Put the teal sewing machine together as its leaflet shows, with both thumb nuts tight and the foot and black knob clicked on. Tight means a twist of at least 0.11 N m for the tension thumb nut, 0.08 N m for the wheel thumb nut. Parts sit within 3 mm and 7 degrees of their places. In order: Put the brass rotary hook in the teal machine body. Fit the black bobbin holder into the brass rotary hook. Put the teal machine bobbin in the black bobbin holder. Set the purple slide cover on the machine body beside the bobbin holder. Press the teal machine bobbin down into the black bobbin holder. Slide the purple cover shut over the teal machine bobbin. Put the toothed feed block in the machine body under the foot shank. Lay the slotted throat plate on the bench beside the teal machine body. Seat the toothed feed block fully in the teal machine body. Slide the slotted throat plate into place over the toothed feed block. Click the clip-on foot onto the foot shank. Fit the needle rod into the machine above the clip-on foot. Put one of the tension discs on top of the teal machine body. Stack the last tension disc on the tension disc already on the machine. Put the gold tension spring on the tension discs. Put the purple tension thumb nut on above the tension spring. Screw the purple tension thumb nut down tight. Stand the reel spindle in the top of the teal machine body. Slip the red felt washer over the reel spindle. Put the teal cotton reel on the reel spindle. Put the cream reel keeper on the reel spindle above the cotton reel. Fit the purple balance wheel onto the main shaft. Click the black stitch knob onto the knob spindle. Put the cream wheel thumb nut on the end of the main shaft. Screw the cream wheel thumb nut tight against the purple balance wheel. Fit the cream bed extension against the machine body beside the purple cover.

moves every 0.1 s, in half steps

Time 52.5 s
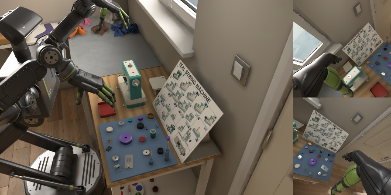C540 R452640412500600500600500509096t515488623i521606624m504606625r487607622l472604602e375623365 L460615507500600500400500491096t515512623i521394624m504394625r487393622l472396602e418613565

R500498502 L500498502
R500494502 L500494502
R498484502e500488500 L498486502e500486500
R497470503e500474498 L498472502e502472502
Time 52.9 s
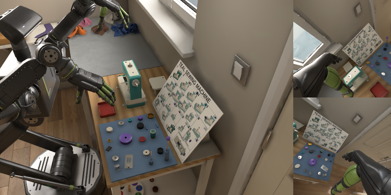C540 R452638412499600500600501509096t515488623i521606624m504606625r487607622l472604602e375622365 L460613507500600501400500491096t515512623i521394624m504394625r487393622l472396602e418611564

R499458504e500460498 L499460504e502460500
R500450502e500454502 L499452504e498454498
R500444502e499452504 L500444502e497452493
R498450502e500456502 L498450502e499454496
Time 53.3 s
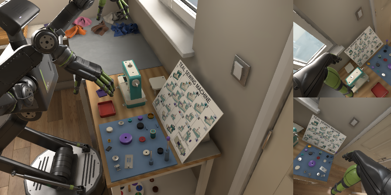C540 R452627412499600500600500509096t515488623i521606624m504606625r487607622l472604602e375612366 L460602507500600500400500491096t515512623i521394624m504394625r487393622l472396602e418602564

R498454502e500458500 L498454502e498456498
R498456502e500460500 L497456503e500458500
R499458504e500460500 L498458502e500460500
R499458504e500460500 L499460504e500460500
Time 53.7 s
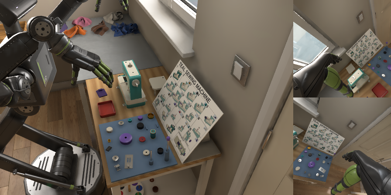C540 R452618412499600500600501509096t515488623i521606624m504606625r487607622l472604602e375602366 L460593507500600500400500491096t515512623i521394624m504394625r487393622l472396602e418592564

R498460502e500462498 L499460504e500460500
R498458502e500462498 L498458502e502460500
R498458502e500460498 L498458502e502458500
R498456502e500458500 L498458502e500458500
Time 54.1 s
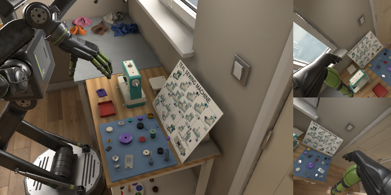C540 R452609412499600500600501509096t515488623i521606624m504606625r487607622l472604602e375594366 L460584507500600500400500491096t515512623i521394624m504394625r487393622l472396602e418583564

R498462502e500462498 L497462503e502462502
R497472503e501470496 L495472503e503468505
R497484503 L497486503e503482505
Le502496500
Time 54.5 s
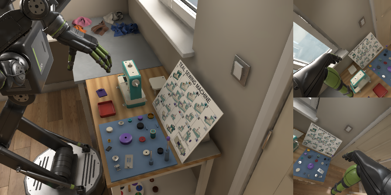C540 R452605412499600500600501509096t515488623i521606624m504606625r487607622l472604602e375587365 L460580507500600500400500491096t515512623i521394624m504394625r487393622l472396602e418577565

L498498502
hold
hold
hold
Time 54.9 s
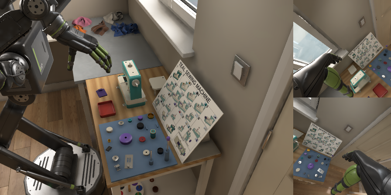C540 R452605412499600500600501509096t515488623i521606624m504606625r487607622l472604602e375587365 L460580507500600500400500491096t515512623i521394624m504394625r487393622l472396602e418577565

B500496502
B502488506
B503478511
B504468516
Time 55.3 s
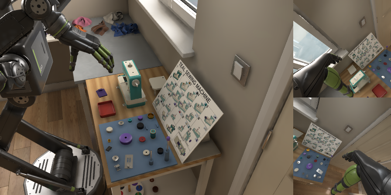C540 R455604410500600500599500511096t515488623i521606624m504606625r487607622l472604602e378587361 L460580505500600500401500489096t515512623i521394624m504394625r487393622l472396602e418577561

B505460520
B507454523
B508449525
B508446526
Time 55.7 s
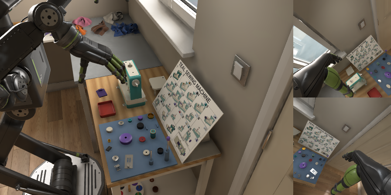C540 R466604395499600500598500518096t515488623i521606624m504606625r487607622l472604602e392587344 L464580490500600500402500482096t515512623i521394624m504394625r487393622l472396602e418577546

B508446527
B508447526
B507450525
B506455522
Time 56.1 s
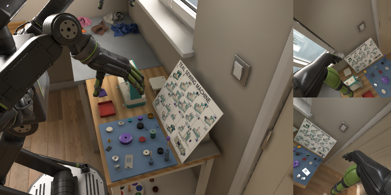C540 R477605383499600500597501525096t515488623i521606624m504606625r487607622l472604602e409587324 L469580478500600501403500475096t515512623i521394624m504394625r487393622l472396602e419577528

B505462519
R494496507 B504471515
B503480510
B502490505
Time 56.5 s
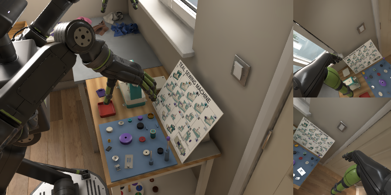C540 R486605375499600500596501530096t515488623i521606624m504606625r487607622l472604602e419586314 L473580470500600501405500470096t515512623i521394624m504394625r487393622l472396602e420577518

hold
hold
hold
hold
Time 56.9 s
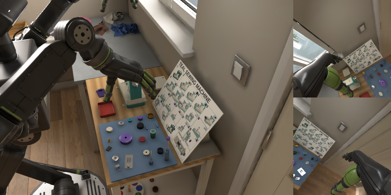C540 R485604377499600500595501530096t515488623i521606624m504606625r487607622l472604602e420587314 L473580471500600500405500470096t515512623i521394624m504394625r487393622l472396602e420577518

hold
hold
hold
hold
